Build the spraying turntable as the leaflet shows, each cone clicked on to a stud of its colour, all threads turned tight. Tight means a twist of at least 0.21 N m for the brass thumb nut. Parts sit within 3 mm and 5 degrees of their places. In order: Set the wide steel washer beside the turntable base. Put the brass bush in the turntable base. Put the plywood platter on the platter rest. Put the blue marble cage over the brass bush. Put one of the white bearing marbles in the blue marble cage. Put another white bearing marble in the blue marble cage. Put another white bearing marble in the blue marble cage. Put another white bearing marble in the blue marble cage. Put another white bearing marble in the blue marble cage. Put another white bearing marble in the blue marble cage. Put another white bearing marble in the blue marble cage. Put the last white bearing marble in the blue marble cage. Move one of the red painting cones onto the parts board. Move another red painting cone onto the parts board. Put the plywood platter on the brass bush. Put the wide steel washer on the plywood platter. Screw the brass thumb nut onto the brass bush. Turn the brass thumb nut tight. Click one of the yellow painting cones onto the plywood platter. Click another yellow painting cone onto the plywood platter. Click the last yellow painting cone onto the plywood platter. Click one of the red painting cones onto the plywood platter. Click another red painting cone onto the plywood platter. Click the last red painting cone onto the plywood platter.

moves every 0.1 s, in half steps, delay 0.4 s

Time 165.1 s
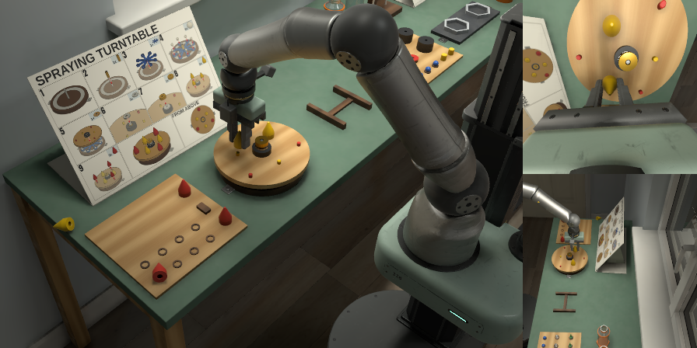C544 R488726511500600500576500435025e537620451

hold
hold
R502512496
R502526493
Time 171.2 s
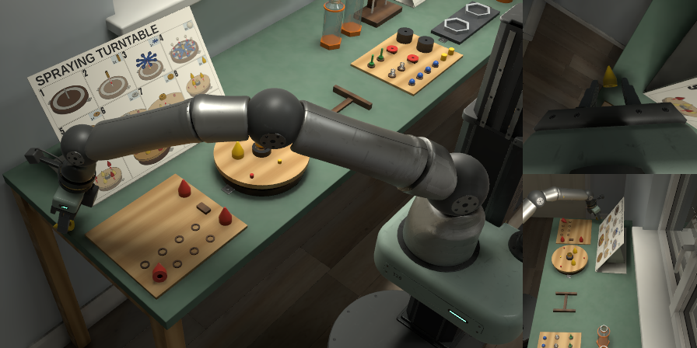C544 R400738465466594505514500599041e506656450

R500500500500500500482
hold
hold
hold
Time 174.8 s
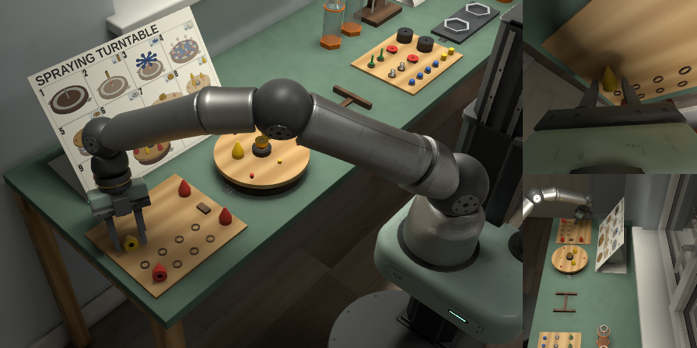C544 R436738449517590459593499537042e509651449

R501500501492500497500
hold
hold
hold
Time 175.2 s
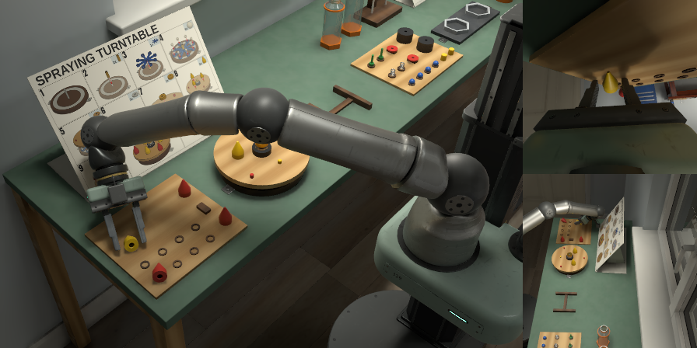C544 R436738449528565430593500537042e502668467

R501500501500498500500
hold
hold
R500502500500500500482
hold
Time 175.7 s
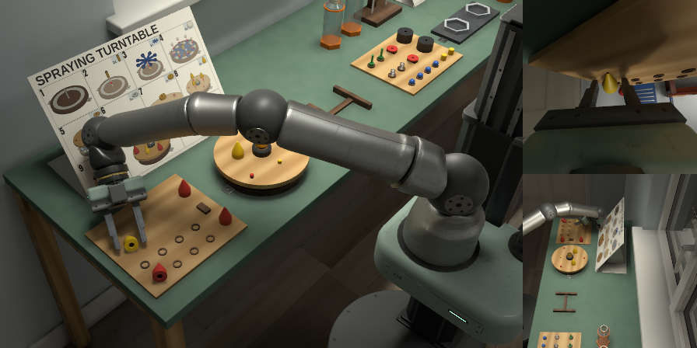C544 R436738449529564429593500537042e502670468

R500500500
hold
R500500500500500500497
hold
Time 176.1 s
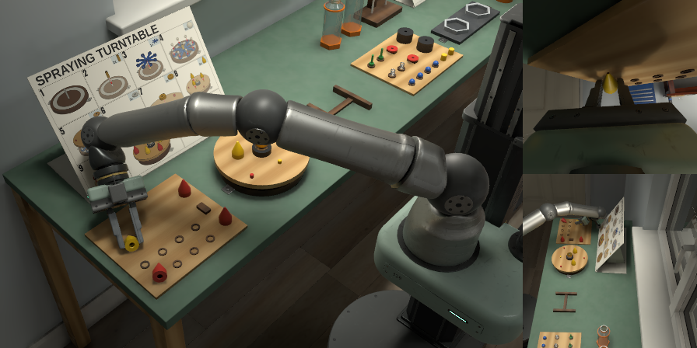C544 R436738449529564429593500538027e502670468

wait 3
R504472513508502503500
R509444527520506506500
R519436548537512512500
R525450570551516515500
R532468586562520515500
R535492591569522514500
R536500596573522513500
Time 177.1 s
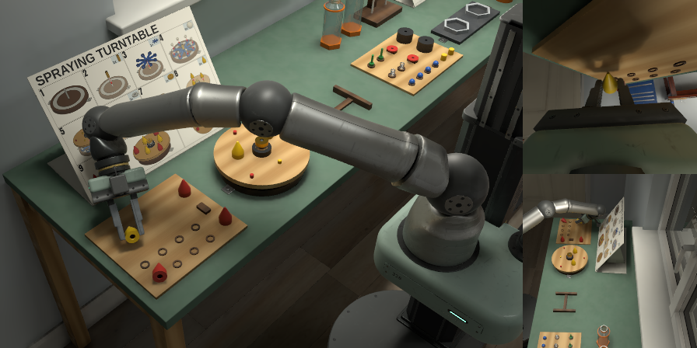C544 R437732452525570433594500535027e504662467

R538502600575522511500
R542502601576522507500
R543502600576522504500e515500406
R540510594574522502500
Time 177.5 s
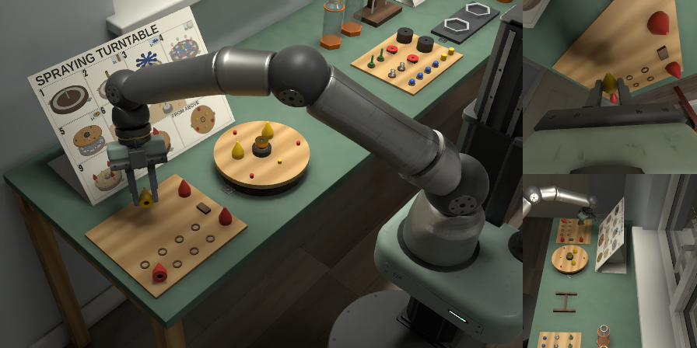C544 R444725470508594467598499521027e517639456

R538522588571522499500
R537546581565520496500
R534564570557516496500
R523560547538510497500
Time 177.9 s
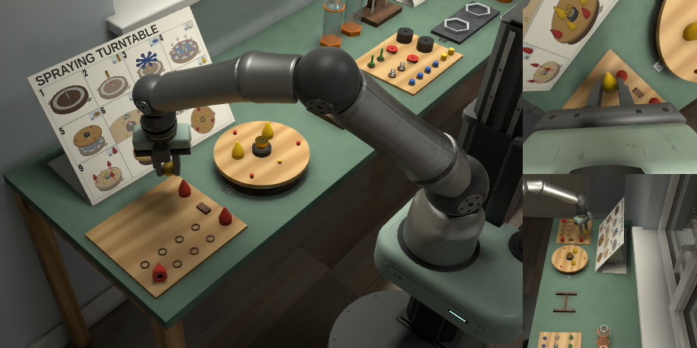C544 R454725495501596528600499501027e524634434

R512544524520506498500
R504524510
R500510503503500500515
R500502500
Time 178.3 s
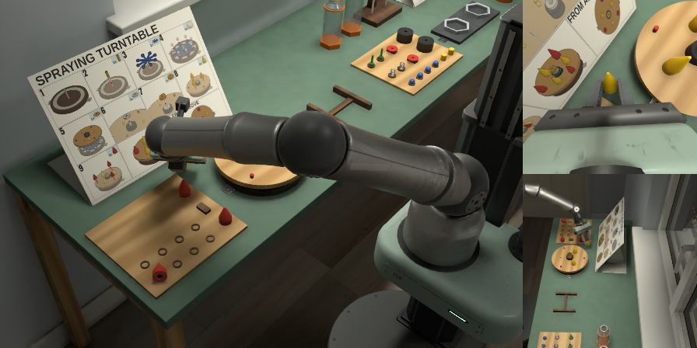C544 R462736511510575566599499486027e516653418

hold
hold
hold
hold
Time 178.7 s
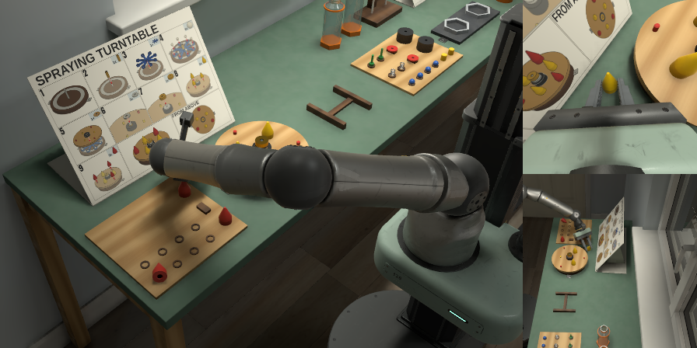C544 R463740513511571570599500485035e514657416

R500502497480500502500
R500502497459500506500
R501502499445502509500
R499504493438500510500
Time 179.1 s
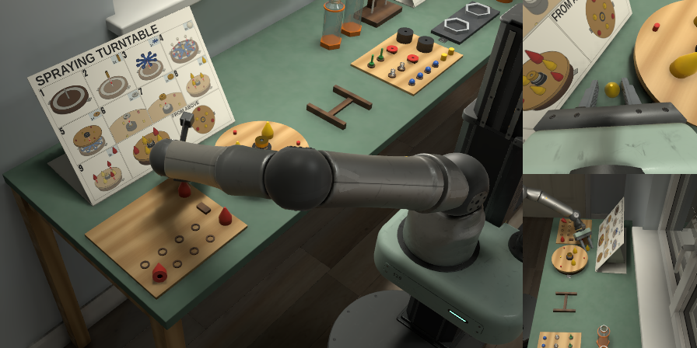C544 R463740513511571570599500485042e514657416

R499502496435500510500
R499500496438500510500
R497500497450500509500
R497500497466500508500
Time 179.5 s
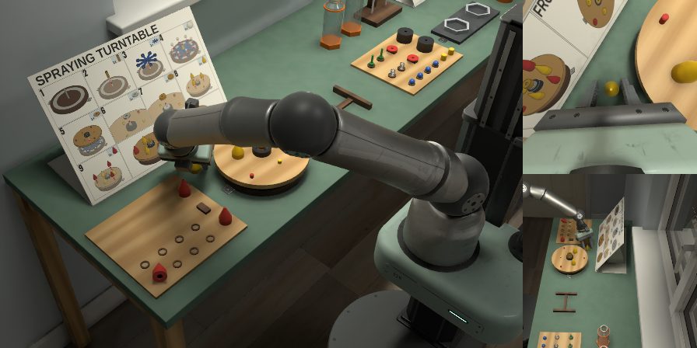C544 R463741512507592539599500484042e518640439

R497502497482500504500
hold
hold
hold
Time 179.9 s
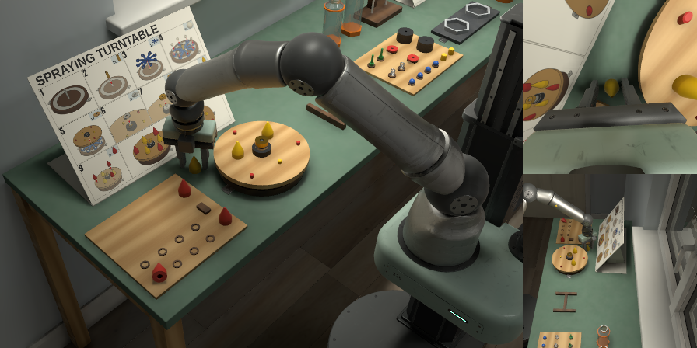C544 R463741512501600505599500484042e521635458

R500500494
R500500489
R499500490
hold
hold
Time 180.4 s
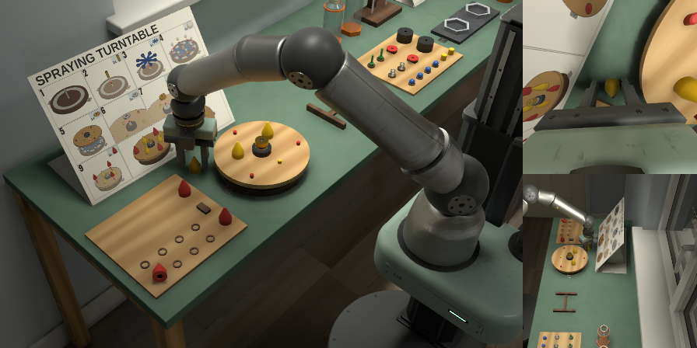C544 R462741511500600500599500484042e521635462

R500500500500500500460
R500500500500500500460
R500500500500500500472
hold
